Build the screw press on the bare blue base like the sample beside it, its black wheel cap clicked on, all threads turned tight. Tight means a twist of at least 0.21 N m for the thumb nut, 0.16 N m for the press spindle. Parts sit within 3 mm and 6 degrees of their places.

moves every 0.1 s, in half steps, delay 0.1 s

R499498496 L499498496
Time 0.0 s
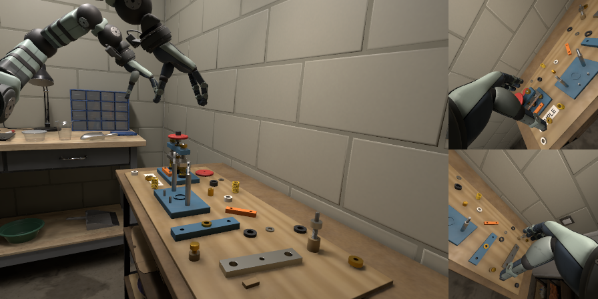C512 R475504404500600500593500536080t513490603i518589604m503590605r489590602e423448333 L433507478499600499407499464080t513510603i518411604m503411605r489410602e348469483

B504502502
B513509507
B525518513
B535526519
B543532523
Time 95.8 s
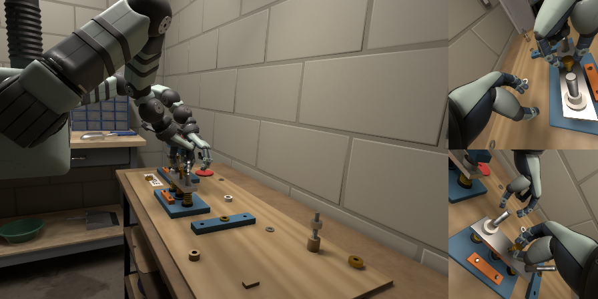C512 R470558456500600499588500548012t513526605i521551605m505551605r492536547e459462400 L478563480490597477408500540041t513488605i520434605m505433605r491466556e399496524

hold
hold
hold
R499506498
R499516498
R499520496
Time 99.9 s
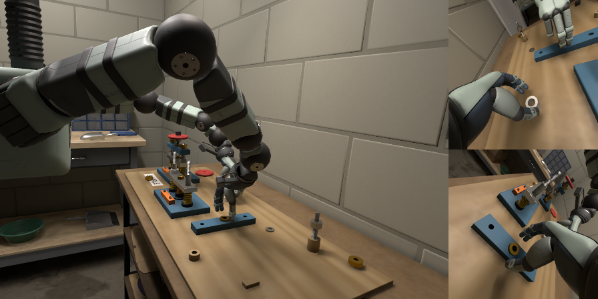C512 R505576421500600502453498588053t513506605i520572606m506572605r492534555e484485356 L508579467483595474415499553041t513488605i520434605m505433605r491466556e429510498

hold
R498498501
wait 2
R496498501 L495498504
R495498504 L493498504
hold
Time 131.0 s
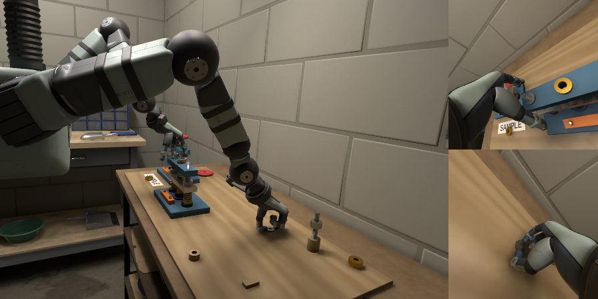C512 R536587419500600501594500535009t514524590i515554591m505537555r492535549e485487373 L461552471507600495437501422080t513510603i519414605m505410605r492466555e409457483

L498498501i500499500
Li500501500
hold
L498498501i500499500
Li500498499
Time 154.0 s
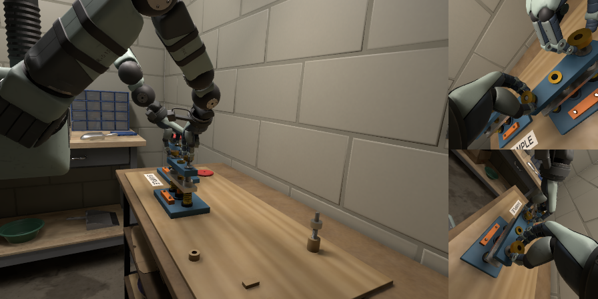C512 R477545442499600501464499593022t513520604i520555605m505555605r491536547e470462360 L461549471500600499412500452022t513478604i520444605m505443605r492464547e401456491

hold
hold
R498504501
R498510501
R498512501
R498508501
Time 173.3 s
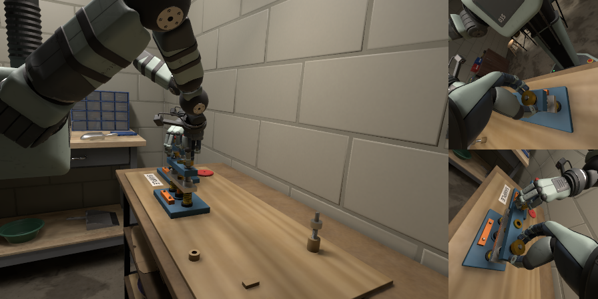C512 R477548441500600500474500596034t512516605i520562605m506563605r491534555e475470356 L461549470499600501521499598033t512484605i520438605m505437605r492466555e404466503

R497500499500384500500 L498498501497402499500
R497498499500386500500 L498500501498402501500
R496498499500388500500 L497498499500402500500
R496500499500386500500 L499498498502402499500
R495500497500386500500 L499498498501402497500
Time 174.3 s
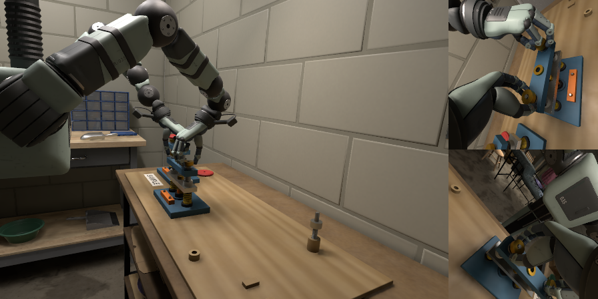C512 R477548442500600501419500441026t513520605i520559606m506558605r491534555e460467405 L461550471499600500400499510026t512479605i521441605m505441605r492466555e390456501

Rt500501500i500499500m500499500 Lt501492498i499504499m500504499
R499500498499510498500t501510498i499496499m500497498 L500500500500510500500t502484495i499508498m500507497r500500498
R500502500499546498500t502518495i499493498m499494497r500500498 L499500498500546500500t502482494i499509498m499508497
R499502498500582500500t502522493i499490497m499491496 L499498498500582500500i499509498m499508497r500500497
R499500498501604502500r500500498 L499498498500604500500e485552568
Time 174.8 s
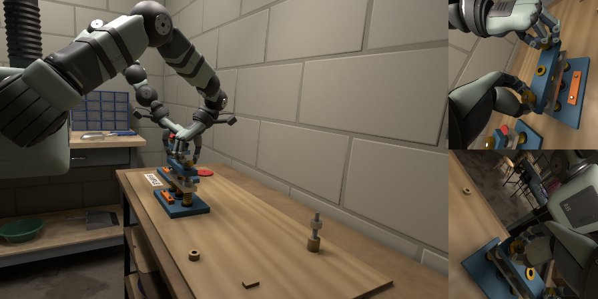C512 R477548442500600500413500451022t512522604i520556606m505556605r491534554e464467400 L461550471499600500402500522022t513477604i520442605m505442605r492466553e388459506

R499500496500612500500i498488497m500490497r500500498 L499498498502612499500r500500498
R499498496500612500500t503520494r500500498 L499498498502614499500t500482494i498510497m500509497r500500498
R499498496502612499500r500500498e533504388 L499498496500614500500t500481494m500510497r500500498
R499500496502614499500 L499498496500614500500r500500498
R497500497500614500500i498489496r500501498 L497498497500614500500r500500498
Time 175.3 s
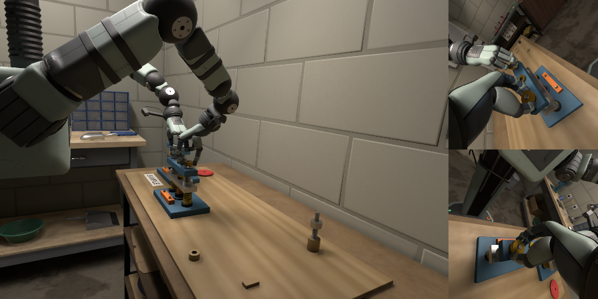C512 R477548442500600500407500537021t512522604i520556606m505555605r491534551e474468376 L461550471499600500457499590021t514477604i520443605m504443605r492466550e393466510

R497500497500614500500 L497498497500614500500
R497500497500614500500 L497498497500614500500
R497500499500612500500m500491496r500501498 L496498499500612500500t499480494r500499499
R497500499500612500500t503517495i498491497m500493497 L496498499502612499500t499484495i499508498m501507497
R497500499500610500500t501507499i499497499m500497499r500500499e468462530 L496498499502612499500t500494498i500503499m500503499
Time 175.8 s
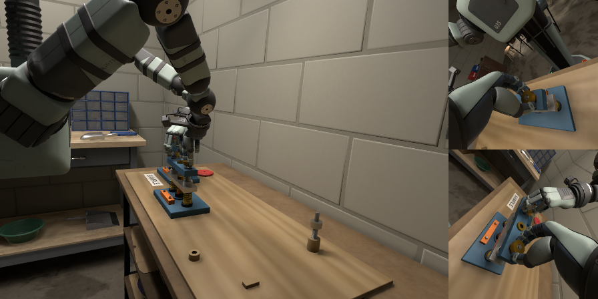C512 R477548441500600500485500599021t512522604i520556605m505555605r491535549e472466357 L461550471500600500555500584021t513477604i520443605m504443605r492466548e413467494

R496500499499606498500t500499500i501500500m500500501r500499501e470464556 L496498499501606502500t501500500i500499500m499500500r500501501
R496498501499572498500i501500500m500501500 L496498499501572502500t501500500m499499500
R498498501500532500500t500499500i500501500e496494527 Lt500499500i500499500
R498500501500508500500m500500499 L496498501500506500500t499500500i500498500m500498500
Rt501498500i499503500m500502500 Lt499501499i500497500m500497500
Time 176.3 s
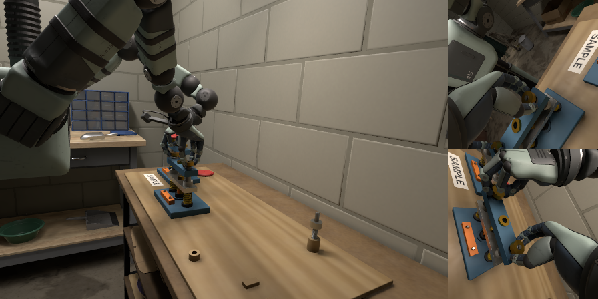C512 R477548441500600500554499584025t511519605i521557605m505557606r491535549e466458365 L461549471499600500597500525025t515480605i520442605m504442605r492466549e423468472

Rt501495500i499505500m500506500r500500502 L497500499t499503499i500496500m500496500
Rt502495500m500505500r500499504 Li500498500
Rt501498500i500502500r500499505 Lt499502500
R498498501500498500500 L496498501499498498500m501499500r500500502
R496500501500470500500t500501500r500500503 L498500501499470498500r500500504
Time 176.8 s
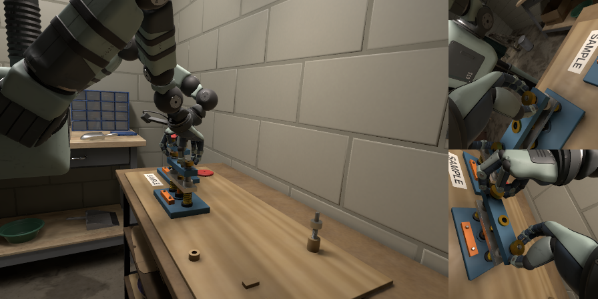C512 R477548441501600500555499584035t512515605i520562605m505562605r491534553e467459365 L461549471499600500597501525032t513483604i520438605m504438605r492466549e423467472

R496500501500432500500 L497500499500432500500r500500505
R498500501500408500500 L497500499500408500500i500499500r500500504
R500498500500402500500 L498500501500402500500
R496498501500402500500 L496498501500402500500
R494498502500400500500 L494498502499400498500r500500501
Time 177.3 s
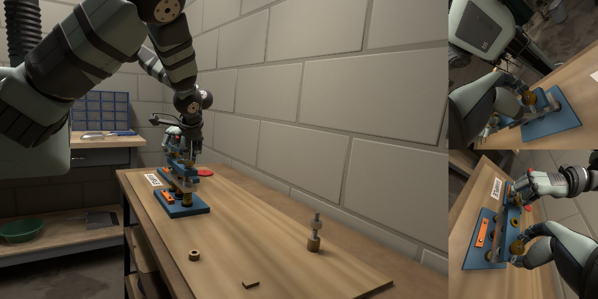C512 R477548441500600500500500600034t513516605i520562605m505562605r491534555e473467355 L462550470500600501567500574033t513484604i520438605m505438605r492466554e416468489

R496498499500400500500 L494498502499402498500
R497498499500400500500 L496498499497402499500e431502565
R497500499500400500500 L497498499500402500500
R496500499500400500500 L498498501500402500500
R496498499500402500500 L500498500499402498500
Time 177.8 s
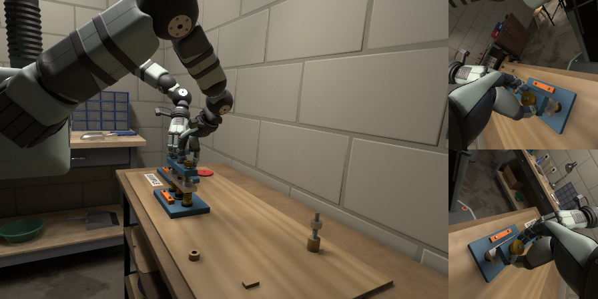C512 R477548441500600500421500562034t513516605i520562605m505562605r491534555e476469368 L461550470499600500483500599033t513484604i520437605m505437605r492466555e398466507

R497498497500402500500 L499498498499400498500
R497500497500400500500 L499498498500400500500e470482499
R497500497500400500500t500501500i500499500m500499500 L499498498500402500500
R497500499500402500500t500505500i500495500m500495500 L499498498499402498500t499496500i500503500m500504500
R499498498500404500500t500506500i500494500 L499500498499402498500i500504500m500505500
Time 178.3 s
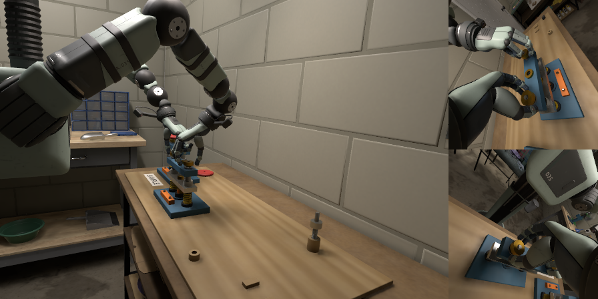C512 R477548442500600500403500476034t513516605i520562605m505562605r491534555e468467395 L461550471499600500412499548033t513484604i520437605m505437605r492466555e388461509

R499498496500430500500t500505500i500494500m500495500 L501498496499428498500t500496500m501505500
R498498494500468500500t500505500i500499500m500494500 Lt500496500i500499500m501505500
Rt500501500i499498500m500499500 L499498498500492500500t500496500m501500500
R499500498500502500500t501509497i499494498m500497498r500500499 L499500498500500500500t500499500m500500499
R499500498500532500500t501517495i499490498m500493497r500500497 L499500496501530502500t500495499i500503500m499504499
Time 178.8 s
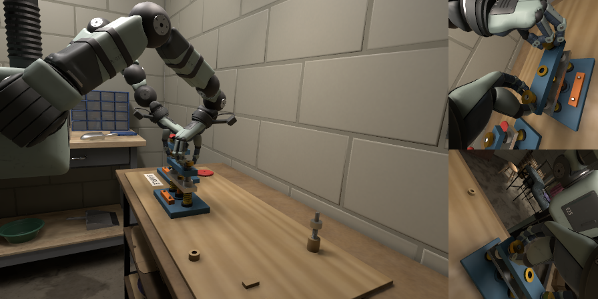C512 R477548441500600500426500433025t513520605i520558606m505557606r491534555e457467408 L461550471500600500400500500025t513479604i520439605m506442606r492466555e391454498

R499500498502572499500t501518495i499489497m500492497 L499500496501570502500t501488497i499507499m499508498r500500498
R499500498502598499500t502518495 L499498498500598500500t501488497i499507499m500509498
R499498496500608500500t504518495i498489497m500493497r500500498 L499498496500610500500t501488497i499507499m500509497r500500497
R499498496500612500500t504519494m499492497r500500498 L499498496500614500500
R499498496500612500500t505520494r500500498 L497500497502614499500t500487496r500500498
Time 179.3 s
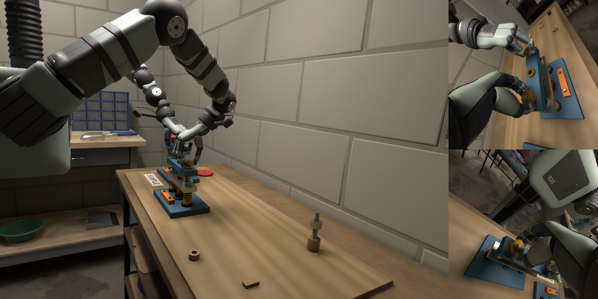C512 R477548442500600500401500490021t511522604i521556606m505555605r491534552e469467391 L461550471499600500419499558022t513477604i520441605m505443605r492466553e388462510

R499498496500614500500r500500498e523500396 L497500497502614499500t500486496r500500498
R497498497500614500500i498489497r500501498 L497498497500614500500t500484495i499507498m500509497r500500498
R497498497500614500500 L495498497500614500500t500486496i499506498m500508497r500500498
R495498497500612500500r500501498 L495500497500614500500t500484495i499507498r500500498
R495498497502612499500 L495498497501614502500t500487497i500505499m500507498r500499498
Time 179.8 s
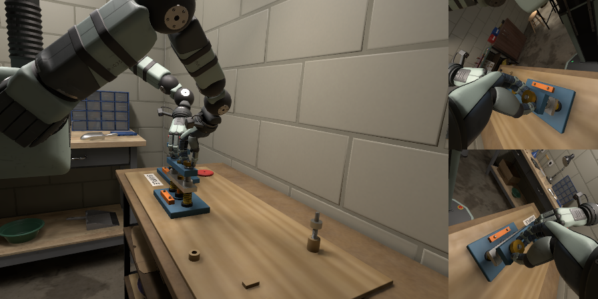C512 R477548441500600500448500586020t511523604i520556606m504554605r491535549e473466360 L461550471500600500519500598022t513477604i519442605m505444605r492466550e408467500

R496498499500612500500 L493498498501614502500t500486496i500506499
R496498499500612500500t503510498i499494499m500496499 L494498500500612500500t500493499i500503500m500504499
R494500500499610498500t500499500i500499500m500499500r500500501e464458550 L494498500500610500500t500499500i499500500m500500499r500501501
R494498502499588498500i500501500m500501500e476474556 L494498500502588499500t500500499i499499500m500499500
R496498501499546498500t500499500 L496500501500546500500t500500499m500499500
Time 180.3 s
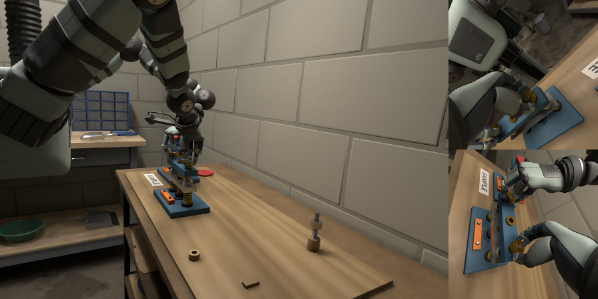C512 R477548441500600501544499590023t510521605i521557606m504556605r491535548e466458364 L461549470500600500593500537024t513479605i520441605m504443605r492466549e422467474

R496500501499514498500i500501500m500500499 L496500501500512500500i500499500m500499500
Rt501499500i500501500m500501500 Lt499500500i500498500m500498500
Rt501495500i500505500m500505500 Lt499502500i500496500m500496500
Rt502495500m500506500r500499503 Lt500503500i500498500
Rm501504500r500499504 L498498501500500500500t500502500m500498500
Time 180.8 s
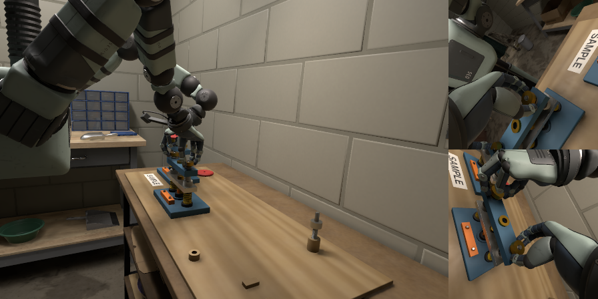C512 R477549441501600501555499584027t510519605i521560606m504558605r491535549e465457366 L461550471500600500597500526028t513481604i519439605m504441605r492466549e423467472

Rt501499500i499501499r500499505 L498498501i500501500m500499500r500500502
R498500501500476500500 L498500501500474500500t500501500r500500504
R498500501498436501500t501501500r500500503 L498500501500436500500i501500500m501499500r500500504
R498500501499410503500 L498500501499410498500r500500504
R498500501500402500500 L496498501499402498500
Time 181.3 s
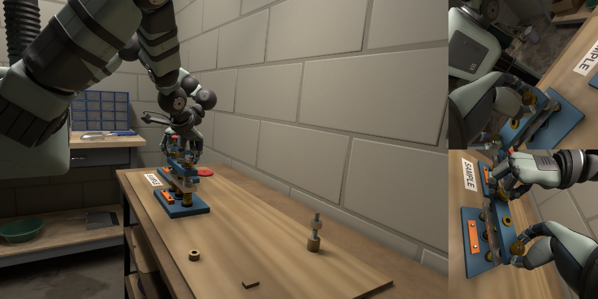C512 R477549441501600500536500593034t512516605i520563605m505562605r491534554e468460361 L461550471500600501589500545032t513483604i519439605m505438605r492467553e421468479

R498500501502400499500 L496498501500402500500
R496498501502400499500 L496498499498402501500e438504588
R496498499500400500500 L496498499497400499500
R496498499500400500500 L496498501499402498500
R496498499500400500500 L496498501500402500500
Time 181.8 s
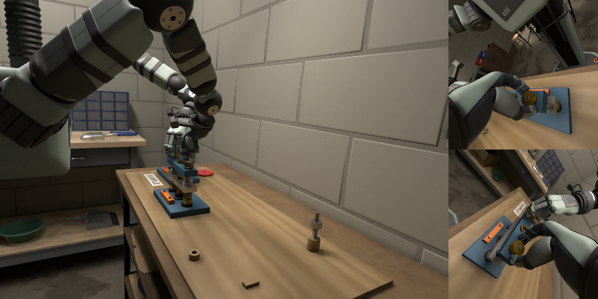C512 R477549441500600500450500587033t513516605i520563605m505562605r491534555e475468360 L461550470500600500520500598033t513483604i520438605m505438605r492467555e406467502

R497500499500400500500 L498498501500402500500e436498542
R497500499500400500500 L499498498500400500500
R497498499500402500500 L499498498499400498500
R497498497500402500500 L497498499499402498500
R497498497500402500500 L497498499500402500500m500501500
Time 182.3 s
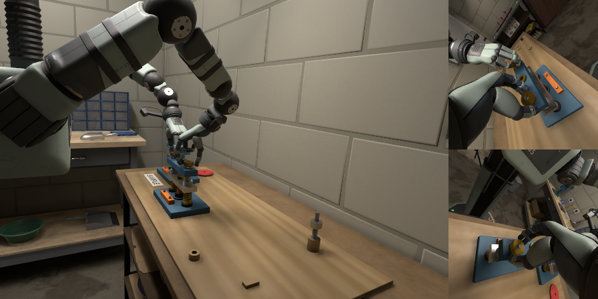C512 R477548442500600501400500506033t513516605i520563605m505562605r491534555e471468389 L461550471499600500429500571033t513483604i520438605m505438605r492467555e388464511

R497500497500400500500t500504500i500497500m500497500 L499498498500400500500t500497500i500504500m500504500
R499500496500402500500t500505500i500496500m500496500 L501498497500400500500t500495500i500505500m500505500
R499498496500428500500t500505500m500495500 L501498497499426498500i500505500m500506500
R499498496500466500500t500505500i500496500m500495500 L501498496501466497500t500496500i500499500m500506500
Rt500499500m500495500 Lt500501500i499501500m500501499
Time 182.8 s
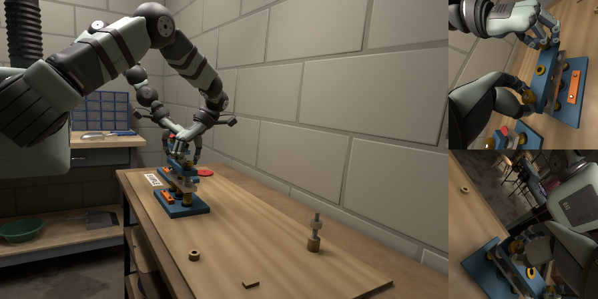C512 R477548442499600500423500436026t513520605i520560605m505558605r491534555e458467407 L461550471499600500400499504025t513480604i520441605m505442606r492467555e391455499

Ri500496500m500501500 Lt501493499i499505499m500504498
R497500499499530498500t500506499i500499500m500498499 L499500498498524501500t502487497i499508498m499506497r500500498e490520535
R497500499499574498500t501515497i499496499m500494498r500500498 L499500498501562502500t502488497i499506498
R500500500500602500500t501520495i499493498m500491497 L499500498500590500500t501487497i499507499m500506498r500500497
R501500496500612500500t502515496i499494498m500494498r500500497 L499498496500600500500t500488497
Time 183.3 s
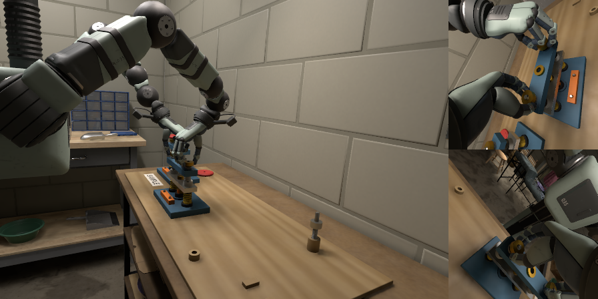C512 R477548442500600500408500462021t512522605i520558605m505555605r491534554e466468397 L461550471499600500404499529022t514478604i520442605m505444605r492467553e388461508

R498498494502614499500t503515496i499492498m500495498 L497498497500600500500r500500498
R498498494502614499500t504513496i499493498r500500498e534498392 L496498495500600500500i499508498r500500498
R496498495500614500500t505516495i499492498m499494498r500500498 L497500497500600500500r500500498
R496498495500614500500t505517494m499493497r500500498 L495500497502600499500r500500498
R494498496500612500500t506519494i498491498r500500498 L495498497502600499500i500507498r500499498
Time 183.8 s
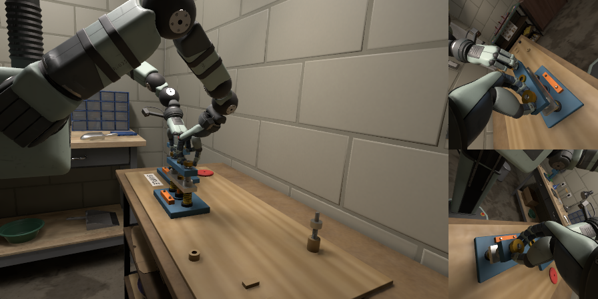C512 R477548442501600500414501551020t510523604i520557605m505555605r491534551e474467374 L461550471499600500455500589022t513478604i520443606m505444605r492467550e393466511

R495498497502612499500r500501498 L495498497500600500500t500486496i499508498m500506498
R493498498502614499500r500501498 L495500497500600500500t500488497i499507498r500499499
R493498498500614500500 L493500498500598500500m500505498r500499499
R494498500500612500500r500501498 L494498500501596502500t500487496m500505498
R492500502499608498500e464462552 L494498500501596502500t501485495i500508498m500506498
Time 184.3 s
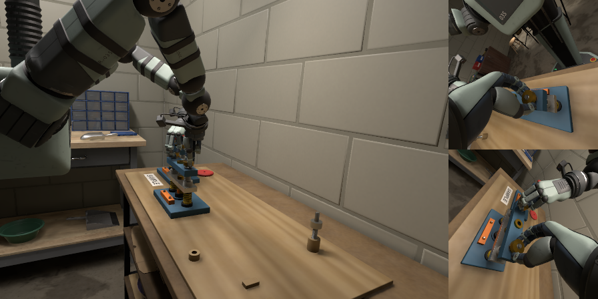C512 R477549441500600500500500600020t511523604i519557605m504554604r491535548e469462359 L462550470500600500543500590022t513478604i519443605m505444605r492465548e411467497

R492500502499604498500t503509498i500495499m500497499r500500499e475474571 L494500502500592500500t500492498i500504499m500503499
R492498502499602498500t499500500i500501500m500500501r500499501e477484590 L494498502500588500500t501500500i499500500m500499500
R493498504499588498500t500499500m500501500e474490595 L494498502500576500500t500501500i499499500
R496498506499552498500 L494498502500544500500i500499500m500499500
Rt501500500i500501500m500500499 L496500501500514500500i500499500m500499500
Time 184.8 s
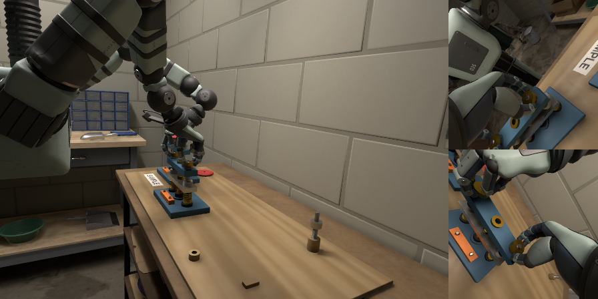C512 R477549441500600500579500561023t510521604i520558605m504556605r491535548e461455376 L461550470499600500595500532025t513480604i519442605m505443605r492465548e422468474

Rt501500500i500502500m500501500 Lt499500500i500498500m500499500
Rt502497500i500505500m500505500r500500501 Lt500503500i500496500m500496500
Rt503496500i500504500m500506500r500499504 Li500497500m500495500
Rt504496499i500501500m501504500r500499505 Lm500497500r500501502
R496502499t502498500r500499505 Lr500501504
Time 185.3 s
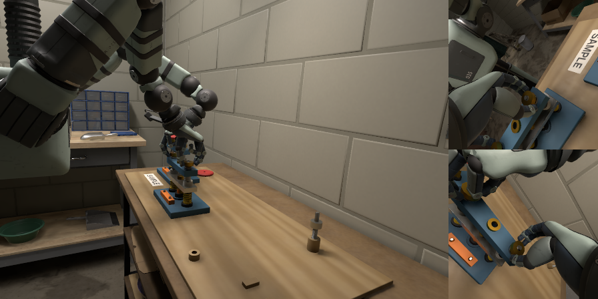C512 R477549441500600500584500555032t511517605i519562605m504560605r491534550e460455379 L461550471499600500597501526031t513483604i519439605m505439605r492465548e423468472

R496502499t501500500 Lr500501505
Rt500501500r500500502 Lm500499500r500501505
Ri501500500
Li501499500r500500502
hold
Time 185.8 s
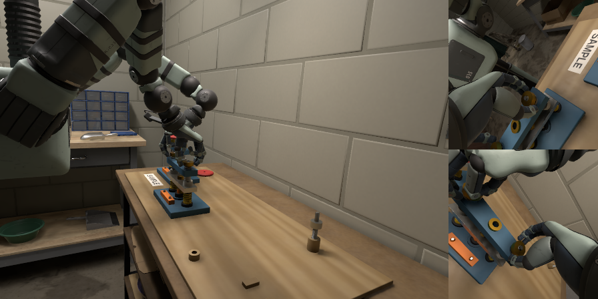C512 R477549442500600500584500555033t513516604i520562605m505562605r491534555e460455379 L461550471499600500597501526033t513484604i520438605m505437605r492467554e423468472

R497498499500472500500 L498498501499476498500r500500501
R497498499500434500500 L498498501499442498500
R499498498500408500500 L497500499500420500500
R501498497500400500500e548548404 L499500498500412500500
R499498498502396499500 L497498499500410500500
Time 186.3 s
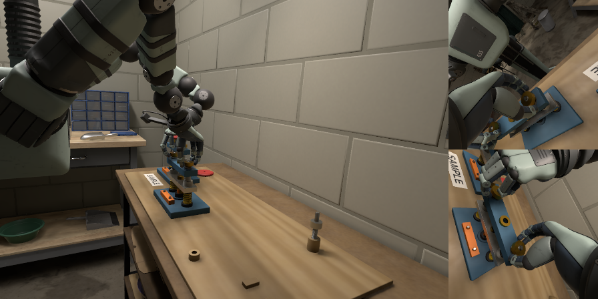C512 R477549441500600500548500588033t513516604i520562605m505562605r491534555e468460365 L461550471500600500577500564034t513484604i520437605m505437605r492467555e419468483

R498496501502390499500 L496498499500406500500
R496498501500388500500 L494498502500404500500
R498498501500386500500 L497498503499402498500
R496500501502386499500 L496498501499402498500e430502561
R497500499502386499500 L497498499499402498500
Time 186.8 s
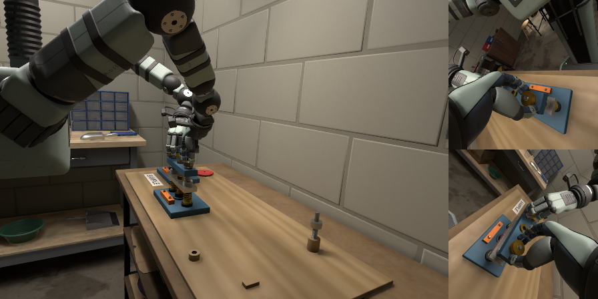C512 R477548441500600500453500588033t513516604i520562605m505562605r491534555e475469358 L461550471500600501501499600034t513484604i520437605m505437605r492467555e404467503

R495500497500386500500 L498498501500402500500
R495498497500386500500 L500498500500400500500
R496498499500386500500 L499498498499400498500
R497498499500386500500 L499498498499402498500
R497498497500386500500t499502500i500498500m500499500 L497498499499402498500t500498500i500502500m500502500
